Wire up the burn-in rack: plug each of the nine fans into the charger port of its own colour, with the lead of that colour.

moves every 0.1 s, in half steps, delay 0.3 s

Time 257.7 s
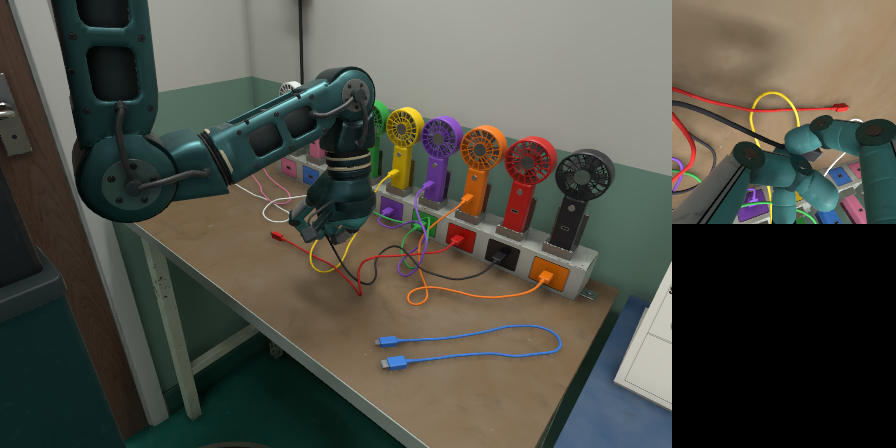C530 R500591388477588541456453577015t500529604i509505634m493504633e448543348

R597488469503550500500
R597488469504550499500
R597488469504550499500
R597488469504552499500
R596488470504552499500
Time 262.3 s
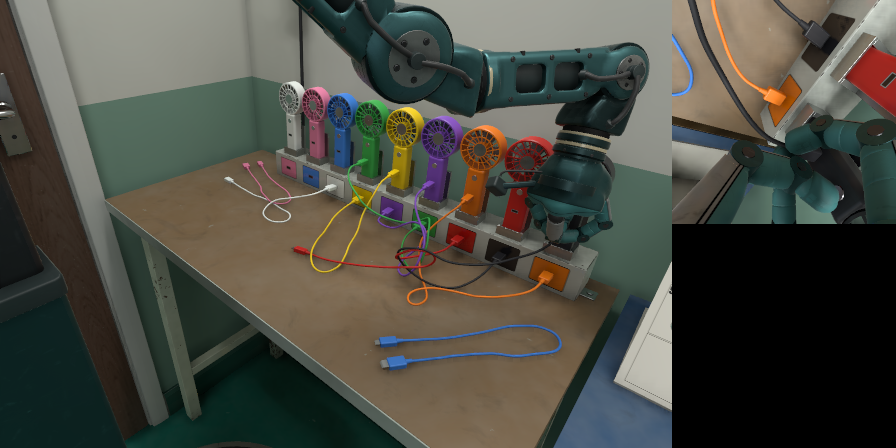C530 R584584377522595524560468573015t500529604i509505633m493504633e517517364

Rt500500498i496498499m506497497
Ri513508507m487508507
Ri515509509m485509510
Rt500500501i516509509m484509509
Ri508505506m487508507
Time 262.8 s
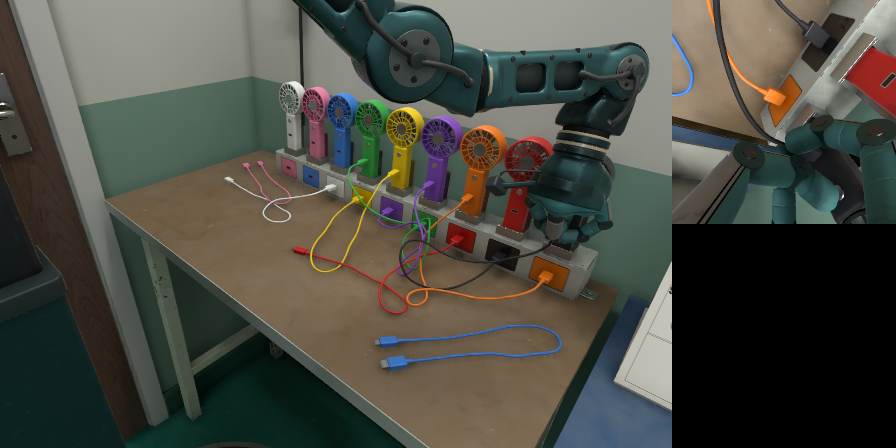C530 R584584377522595524561468573016t500529604i509505634m493504634e518517364

Rt500500502i496498504m501499504
Ri492495503m508495503
Ri492495502m508495502
Ri494497503m506496503
Ri498499503m502499503
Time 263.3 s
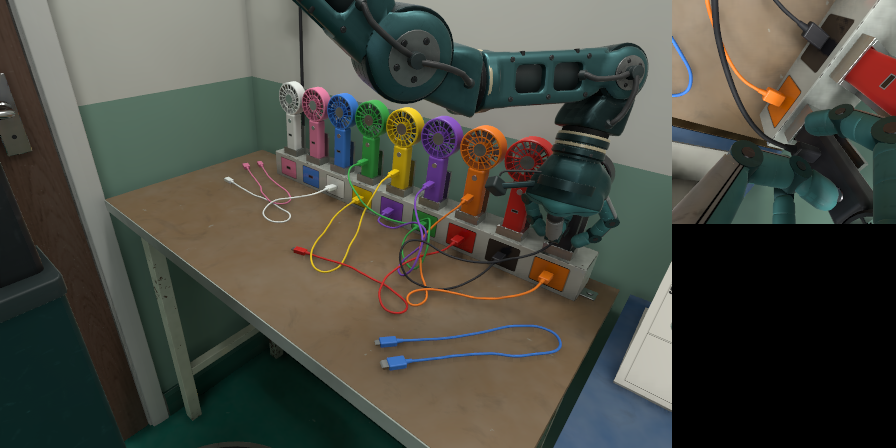C530 R584584378522595524560468573038t500529606i522513645m477513645e517517364

Ri500500504m500500504
Ri503502504m497501504
hold
Rt500496505i507504502m493504502
R499488499t500472524i514508492m486508492
R497470497t500454529i509505484m491505484
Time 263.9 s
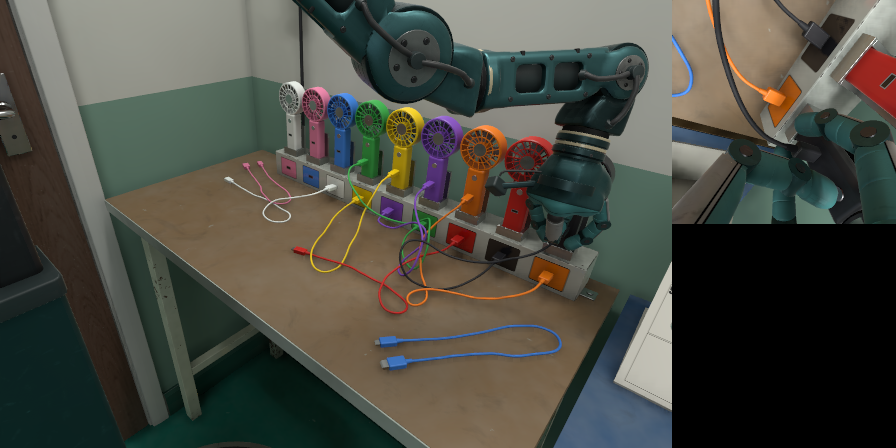C530 R584584378522595524560468573029t500529606i517510651m483510651e517517364

R492464491507500493500
R488470487517500486500i498499491m502499491
R474472475529496478500i492496498m507496498
R460466466538494470500t500498501i489494500m510494500
R436474473535480473500i490494500m510494500
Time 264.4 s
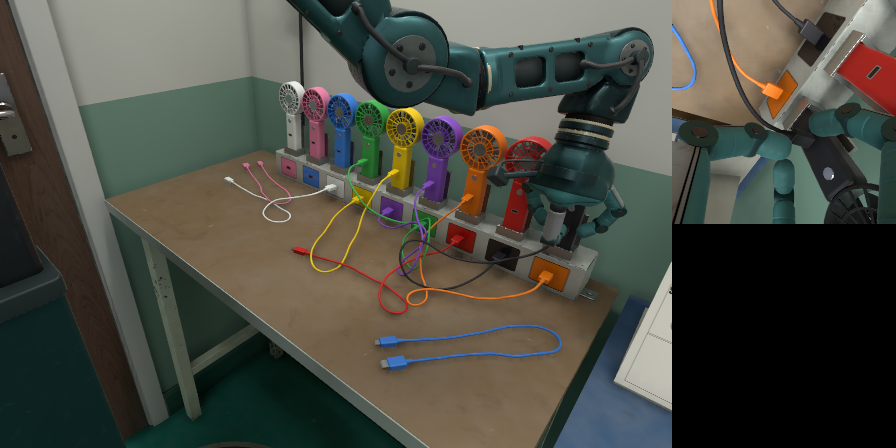C530 R583579376525593527559464572034t500486635i527516637m473516638e513522361

R414486488527462480500t500504498i498499497m503499497
R406502509517450489500t500498500i503502500m498501500
R409514526509444497500t500499500i498499499m503498499
R413520536501440501500t500503497i489494495m511494495
R414522537499440501500t500511492i481489487m519489487
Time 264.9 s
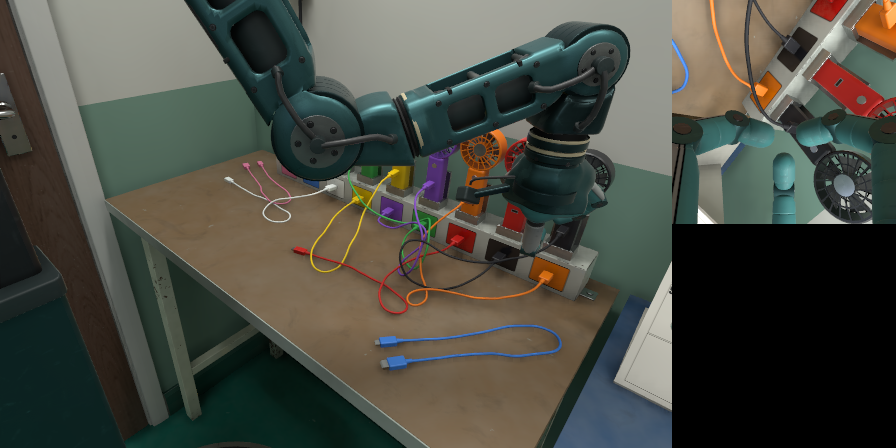C530 R571573372535577553540436566021t500483636i517510636m483510636e494535352

R414522537496442501500t500499501i501501501m499500501
R414520537493442501500t500496504i505503505m494503505
R414518540490442501500
R415518542487444498500
R417520540485444495500
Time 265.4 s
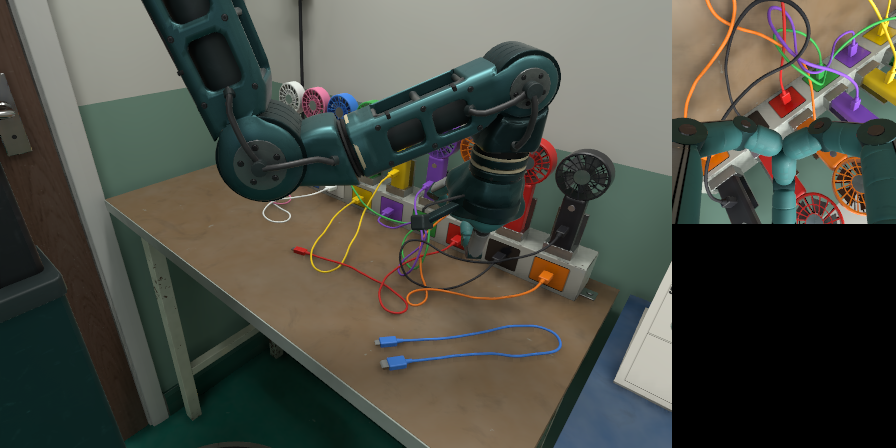C530 R544578381500576565498435576006t500487633i509505631m491505632e479541354

R417520537483444494500
R417518537485444493500
R416518539487444493500
R414524540490444493500
R414530540492444491500
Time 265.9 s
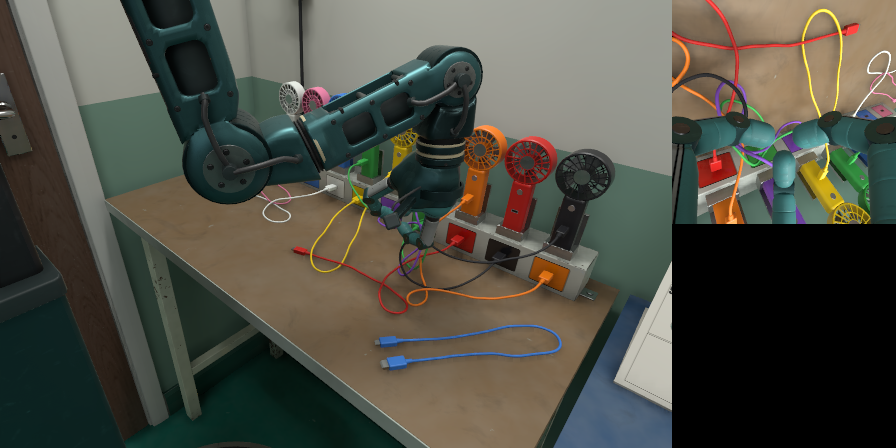C530 R523582390475583549461445574017t500483637i514508636m485509636e470543356

R427534533494454494500
R450534523497468497500
R469530513499480499500
R483524508499488499500
R493516504
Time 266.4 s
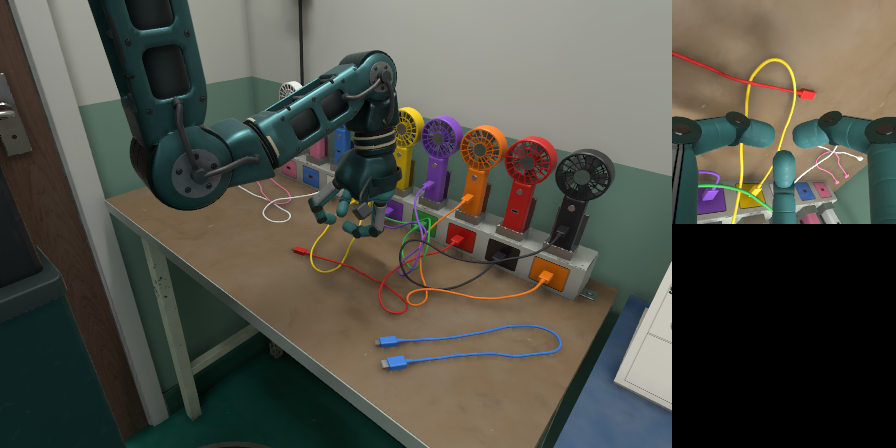C530 R500590399462590524425455549017t500483637i515508636m485509636e458544353

hold
R499502501503500500500
hold
R500498500500500500500
hold
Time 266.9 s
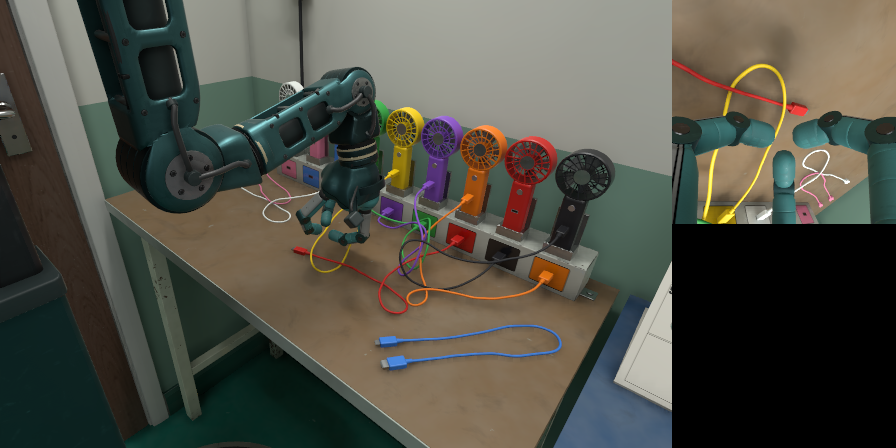C530 R497595401461590520421457543017t500483637i515508636m485509636e457544352

R500500500t500499503
Rt500509508
Rt500513503
Rt500521491
Rt500524483
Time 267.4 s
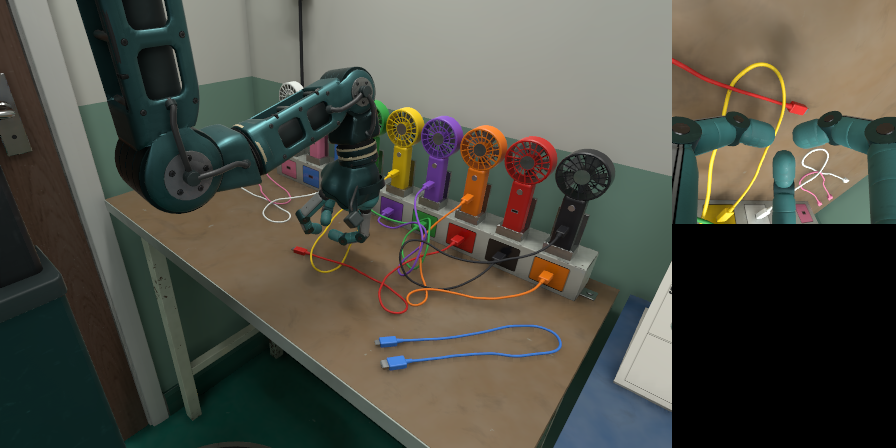C530 R497595401462590521421456543017t500483637i515508636m485509636e457544352

Rt500522482
Rt500519481
Rt500517481
Rt500513484
hold
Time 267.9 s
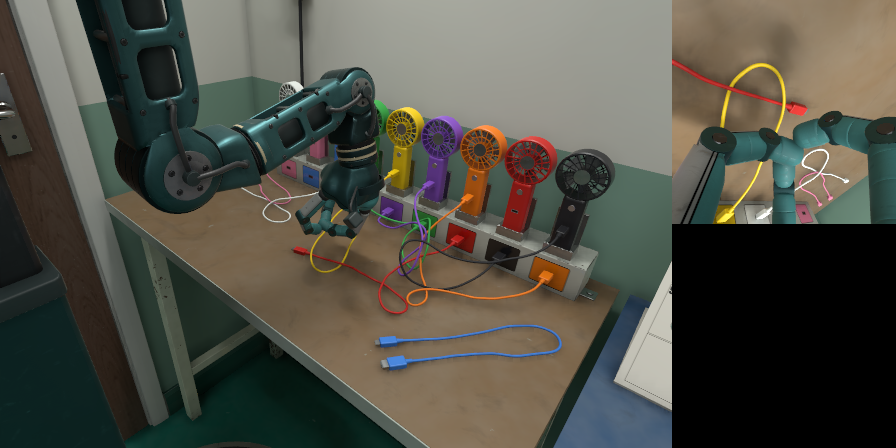C530 R497595401461590521421456543013t500511628i515508636m485509636e456544352

hold
R494506503
R487512507
R477522511
R473530515500502500500
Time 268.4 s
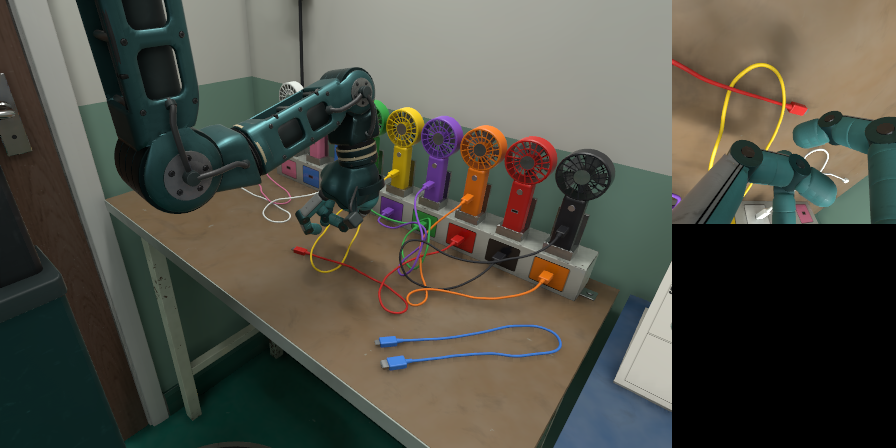C530 R497595401462590521421456543026t500529607i515508636m485509636e456544352

R470538515t500500498
R471542513
R477538511500502500500
R486530508
R493522504
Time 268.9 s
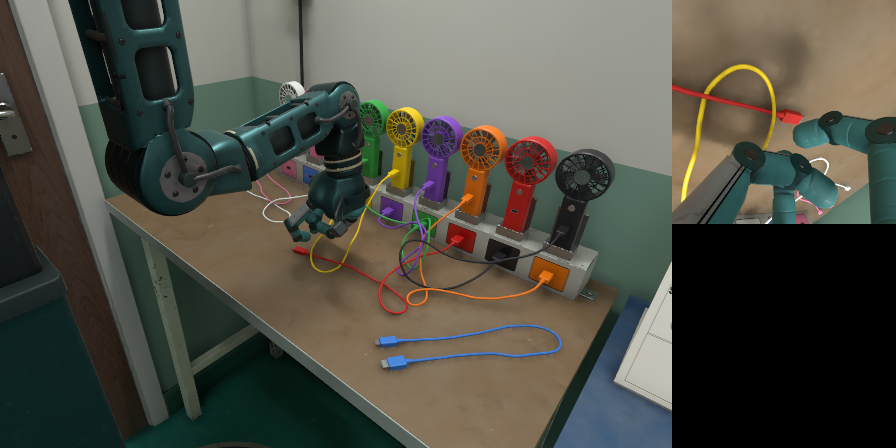C530 R491601404462590521421456544026t500529606i515508636m485509636e455544350

R499516501t500500501
R501512499
R504508499t500500502
R506506497
R507504496
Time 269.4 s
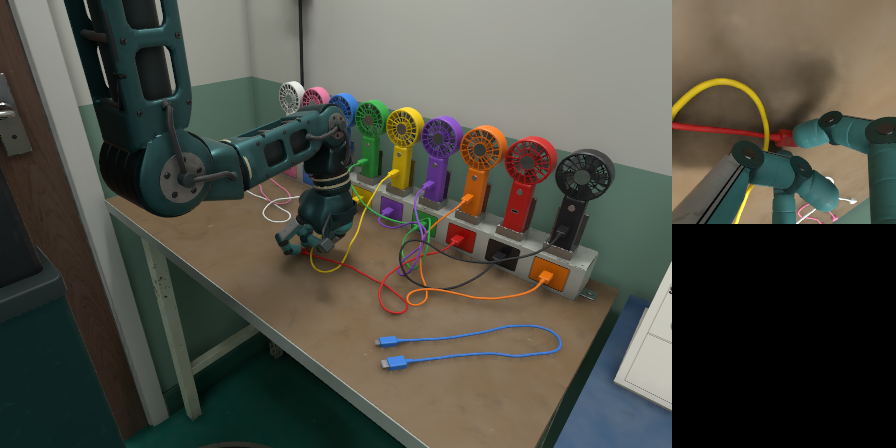C530 R487609405462590521422456544026t500529605i515508636m485509636e454544350

R510502493t500500498
R510500493
R510500496
R507500496
hold
